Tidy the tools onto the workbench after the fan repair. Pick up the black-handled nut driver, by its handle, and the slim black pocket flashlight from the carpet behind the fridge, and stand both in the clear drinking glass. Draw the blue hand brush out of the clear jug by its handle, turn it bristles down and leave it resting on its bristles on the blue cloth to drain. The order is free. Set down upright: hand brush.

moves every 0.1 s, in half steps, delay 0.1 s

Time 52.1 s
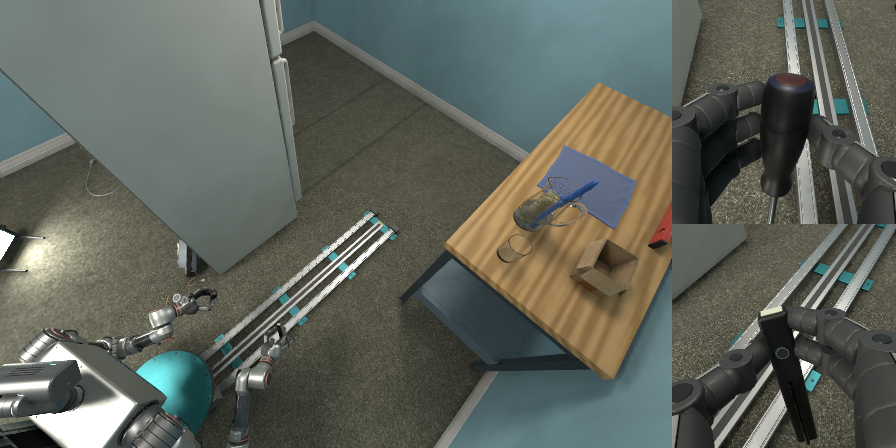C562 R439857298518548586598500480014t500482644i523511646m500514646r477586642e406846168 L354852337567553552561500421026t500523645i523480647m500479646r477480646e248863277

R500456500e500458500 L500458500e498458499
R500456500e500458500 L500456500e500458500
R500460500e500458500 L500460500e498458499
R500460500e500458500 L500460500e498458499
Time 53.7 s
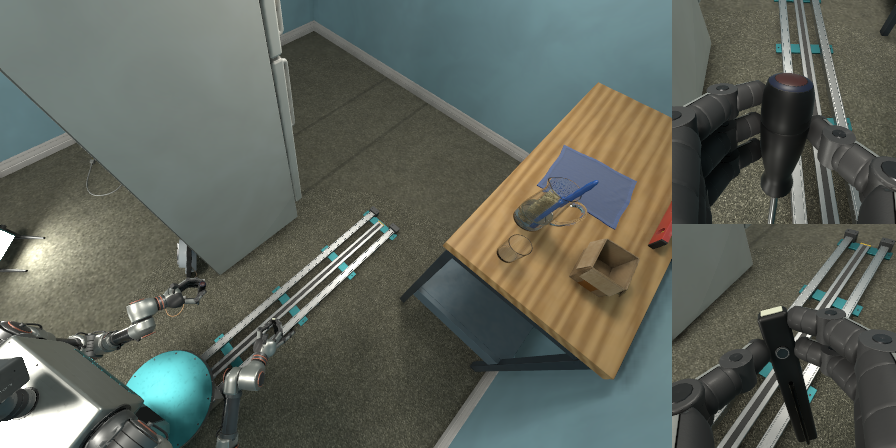C562 R439820299518548586598500480014t500482644i523511646m500514646r477586642e406808168 L354814337567553552561500421026t500523645i523480647m500479646r477480646e248826276

R501456498e500458500 L500456500e500458500
R501458498e500458500 L500456500e500458500
R498460499e500458500 L500458500e498458499
R498460499e500458500 L500460500e497458501
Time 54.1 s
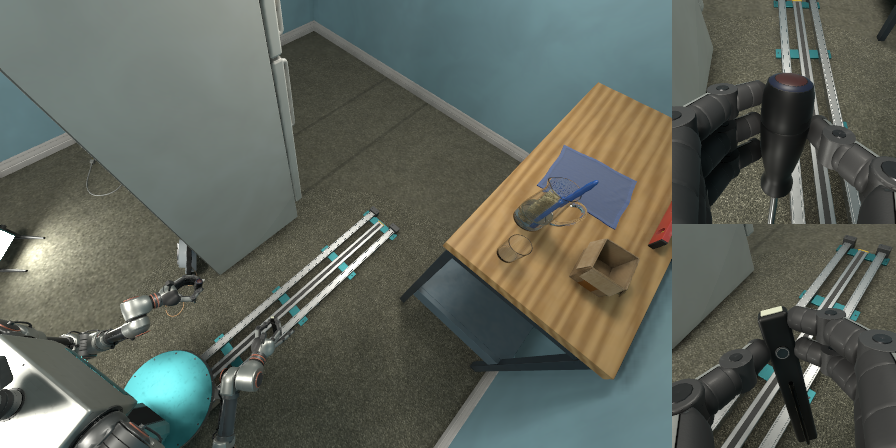C562 R439811298518548586598500480014t500482644i523511646m500514646r477586642e406799168 L354805337567553552561500421026t500523645i523480647m500479646r477480646e248817276

R500458500e500458500 L500460500e497458501
R500458500e500458500 L500458500e498458499
R500458500e500458500 L500456500e498458499
R500458500t500520491m500479490e500458500 L500456500e498458499
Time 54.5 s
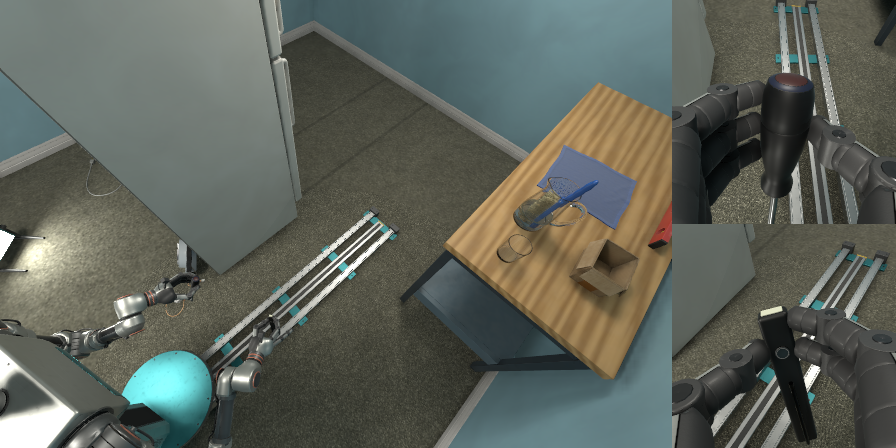C562 R439802298518548586598500480014t500482644i523511646m500514646r477586642e406789168 L354796337567553552561500421026t500523645i523480647m500479646r477480646e248807277

R500458500e500458500 L500458500e498458499
R500458500e500458500 L500458500e498458499
R500462500e498458499 L498462499e497458498
R500468500e497460501 L500468500e493458496
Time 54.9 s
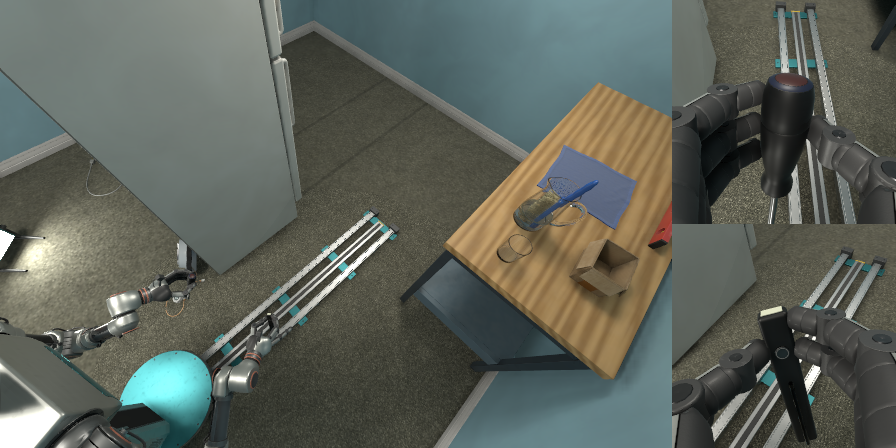C562 R439792298518548586598500480014t500482644i523511646m500514646r477586642e406780168 L354787337567553552561500421026t500523645i523480647m500479646r477480646e248798276

R500474500e496468500 L500474500e494466498
R500480500e498480499 L500480500e496478500
R500488500e500490500 L500488500e500490500
Le500498500
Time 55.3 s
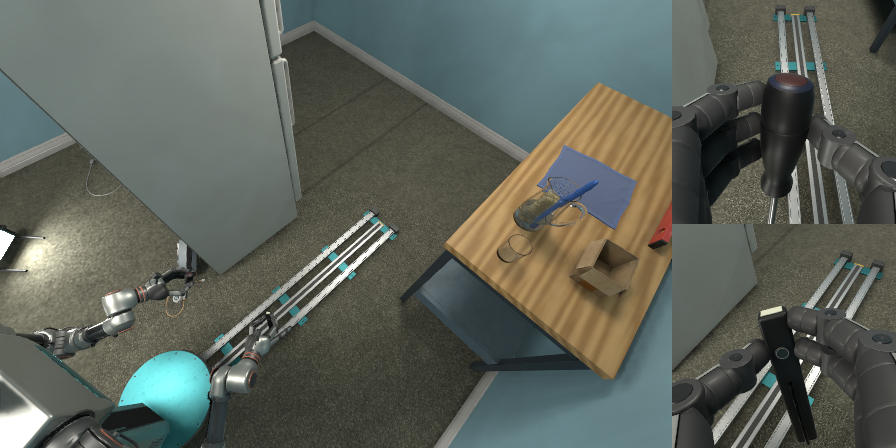C562 R439787298518548586598500480014t500482644i523511646m500514646r477586642e405773168 L354782337567553552561500421026t500523645i523480647m500479646r477480646e247790276

hold
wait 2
R500496500 L500496500
R500492500e501492498 L500490500e500492500
R500484500e500484500 L500484500e498484499
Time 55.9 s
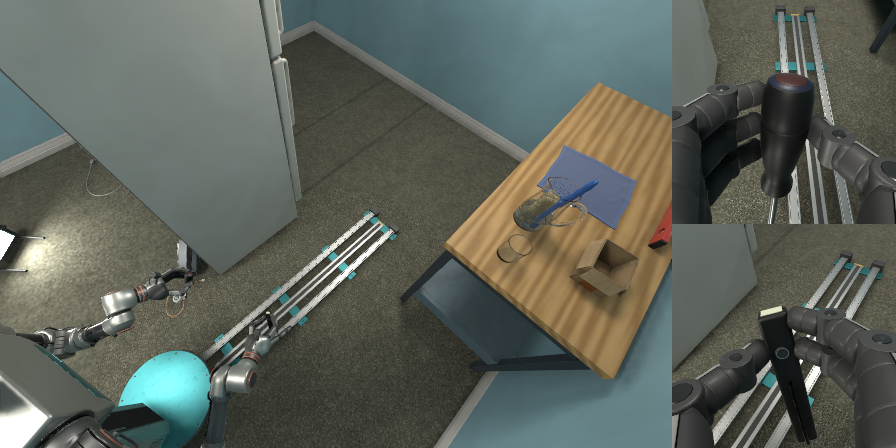C562 R439787298518548586598500480014t500482644i523511646m500514646r477586642e405773168 L354781337567553552561500421026t500523645i523480647m500479646r477480646e247790276

R498478499e500478500 L500478500e498478499
R498472499e500472500 L498472499e498472499
R500466500e500464500 L500466500e498466499
R500458500e500460500 L500460500e498460499
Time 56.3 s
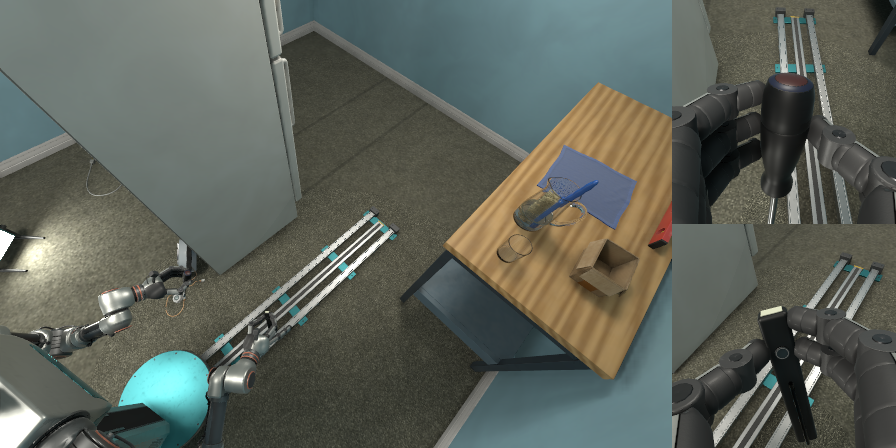C562 R439782298518548586598500480014t500482644i523511646m500514646r477586642e405768168 L354777337567553552561500421026t500523645i523480647m500479646r477480646e247786276

R500454500e502458501 L500452500e502458501
R500448500e504456500 L500446500e503458502
R500448500e504456500 L501448498e503458502
R500452500e503456499 L501454498e502458501
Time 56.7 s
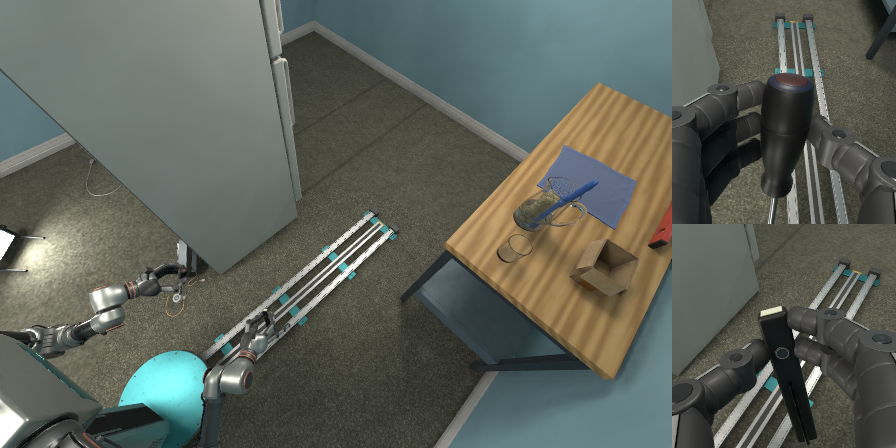C562 R439772298518548586598500480014t500482644i523511646m500514646r477586642e406759168 L354767337567553552561500421026t500523645i523480647m500479646r477480646e248776276

R500458500e500458500 L500458500e498458499
R500460500e500458500 L499460502e498458499
R500458500e500458500 L498460499e498458499
R500458500e500458500 L498458499e498458499
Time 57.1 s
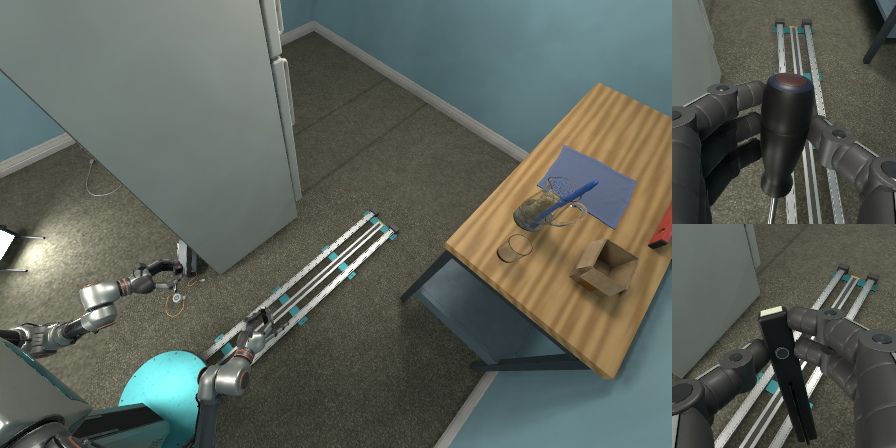C562 R439762299518548586598500480014t500482644i523511646m500514646r477586642e406749168 L354757337567553552561500421026t500523645i523480647m500479646r477480646e248767277

R500456500e500458500 L500456500e500458500
R500458500e500458500 L500458500e500458500
R500458500e500458500 L500458500e500458500
R501460498e498458499 L500458500e498458499
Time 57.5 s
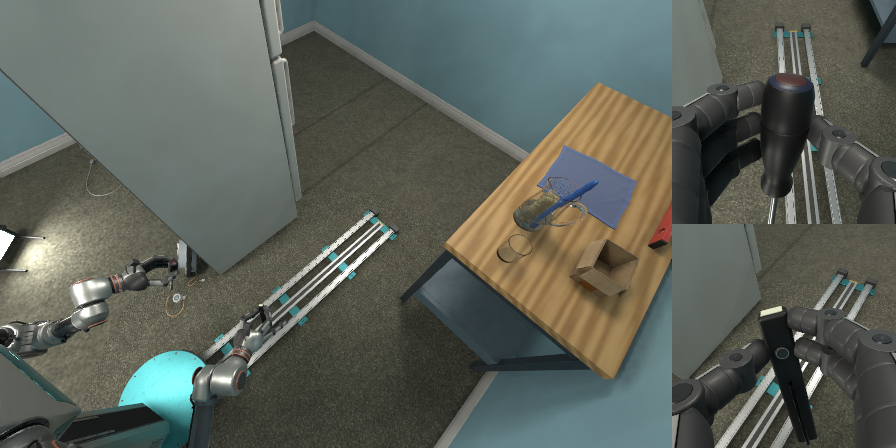C562 R439753299518548586598500480014t500482644i523511646m500514646r477586642e406740168 L354748337567553552561500421026t500523645i523480647m500479646r477480646e248758277

R501458498e500458500 L500456500e500458500
R500458500e500458500 L500458500e498458499
R500456500e500458500 L500456500e500458500
R500458500e500458500 L500458500e498458499
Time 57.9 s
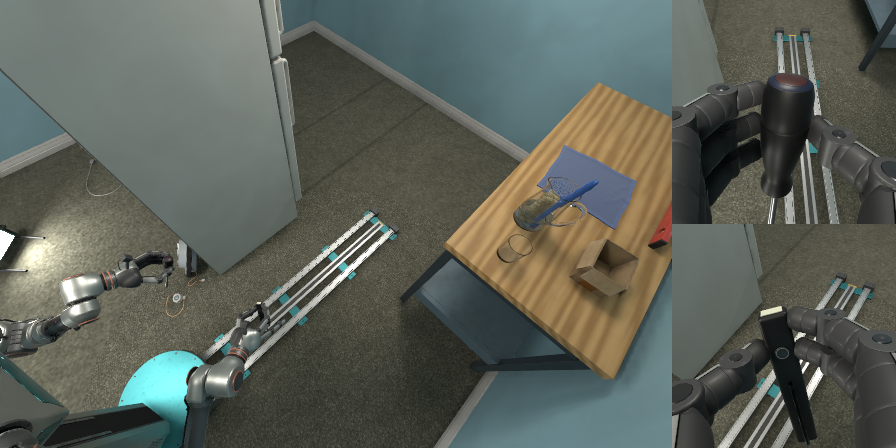C562 R439744298518548586598500480014t500482644i523511646m500514646r477586642e406731168 L354738337567553552561500421026t500523645i523480647m500479646r477480646e248748277

R498456499e500458500 L500456500e500458500
R498458499e500458500 L500458500e498458499
R500458500e502458501 L500458500e498458499
R500460500e500458500 L500460500e498458499
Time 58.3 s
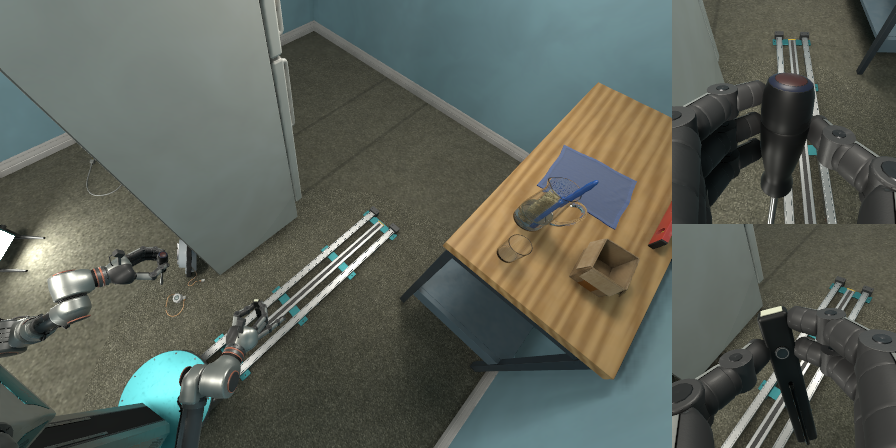C562 R439734298518548586598500480014t500482644i523511646m500514646r477586642e406721168 L354729337567553552561500421026t500523645i523480647m500479646r477480646e248739277

R500458500e500458500 L500458500e498458499
R500456500e500458500 L500456500e500458500
R500456500e502458501 L498456499e500458500
R500456500e502458501 L500456500e500460500
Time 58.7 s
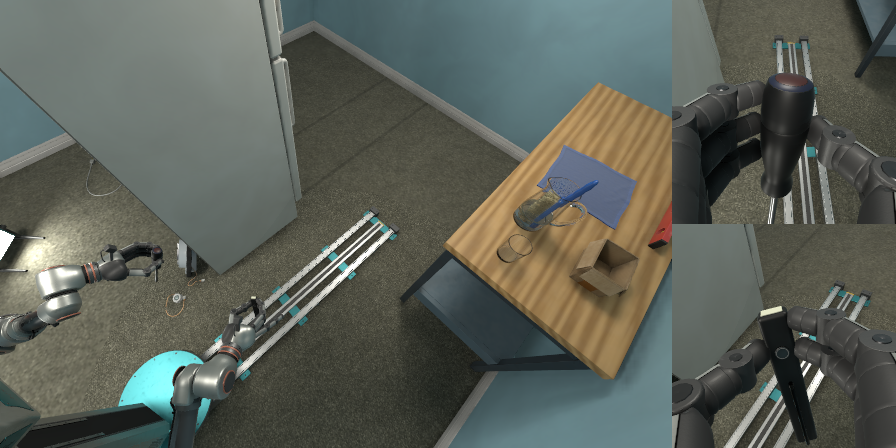C562 R439725298518548586598500480014t500482644i523511646m500514646r477586642e406712168 L354720337567553552561500421026t500523645i523480647m500479646r477480646e248730276

R500458500e500458500 L500458500e500460500
R500460500e500458500 L500460500e498458499
R500460500e500458500 L500458500e498458499
R500458500e500458500 L500458500e498458499
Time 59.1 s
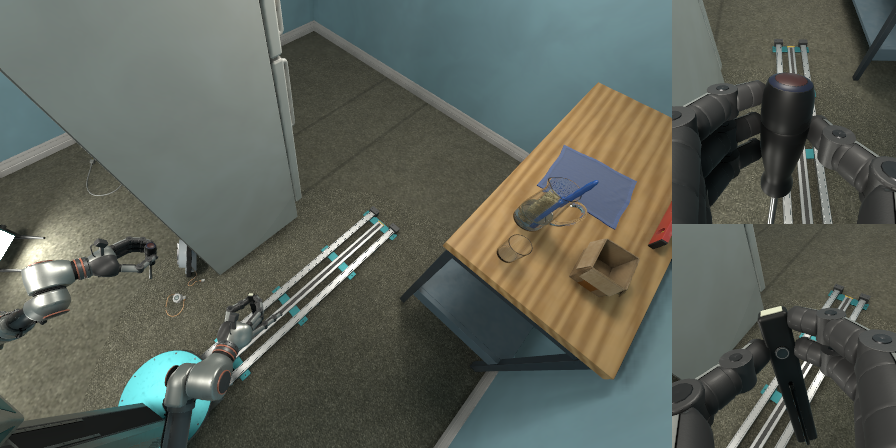C562 R439716298518548586598500480014t500482644i523511646m500514646r477586642e406703168 L354710337567553552561500421026t500523645i523480647m500479646r477480646e248721276

R500456500e500458500 L500456500e500458500
R500456500e500458500 L498458499e497458501
R500458500e500458500 L500458500e498458499
R500458500e500458500 L500458500e498458499
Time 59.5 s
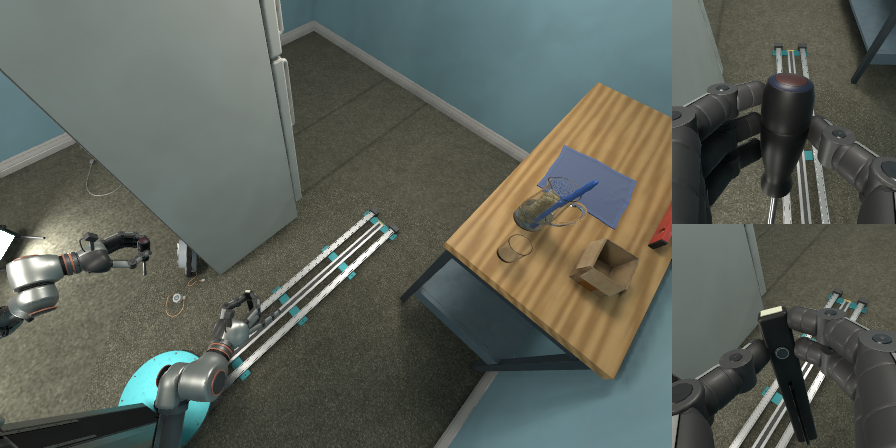C562 R439707299518548586598500480014t500482644i523511646m500514646r477586642e406693168 L354701337567553552561500421026t500523645i523480647m500479646r477480646e248711277

R500462500e498458499 L500460500e498458499
R500468500e496460500 L500468500e494458498
R498474499e496466500 L500474500e494466498
R498482499e498478499 L498480499e497478498
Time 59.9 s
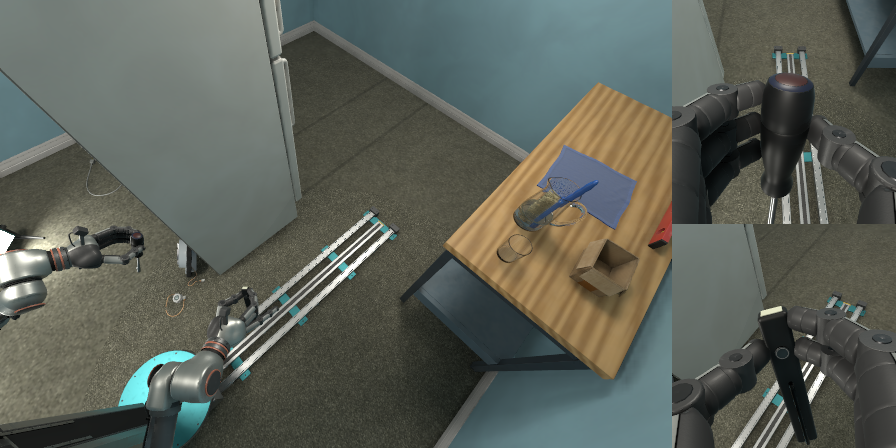C562 R439698299518548586598500480014t500482644i523511646m500514646r477586642e405684168 L354693337567553552561500421026t500523645i523480647m500479646r477480646e247702276

R500488500e500490500 L500488500e498490499
Le500496500
hold
hold
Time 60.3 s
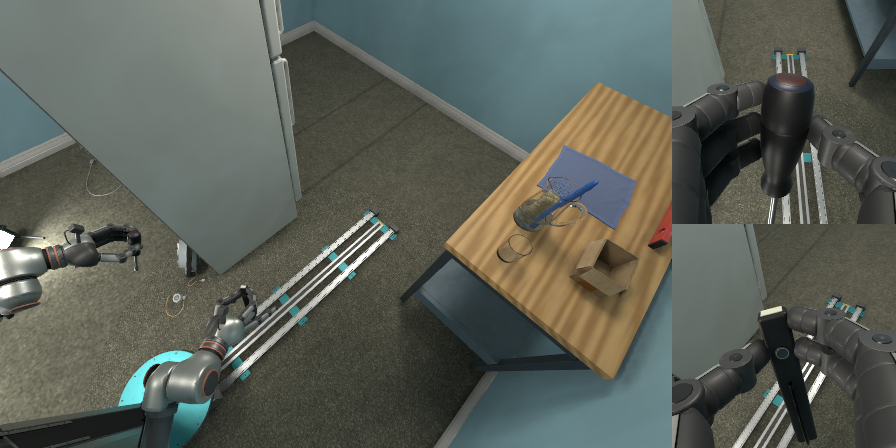C562 R439696298518548586598500480014t500482644i523511646m500514646r477586642e405681168 L354690337567553552561500421026t500523645i523480647m500479646r477480646e247699276

hold
B501500500
B507498500
L500498500 B518494500
R503502502 L503500502500500500500 B530490500
